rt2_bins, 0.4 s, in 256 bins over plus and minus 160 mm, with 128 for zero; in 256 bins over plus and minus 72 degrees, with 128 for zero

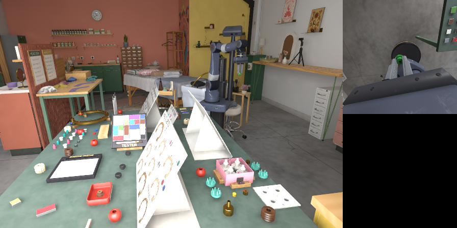R 283 311 312, 1 0 -100, 74 -67 0, 16. Base. Camera 2121 698 547, -82 -47 -31, -49 87 -3

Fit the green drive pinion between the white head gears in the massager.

0 128 128 128 128 128 128 255 139 215 102
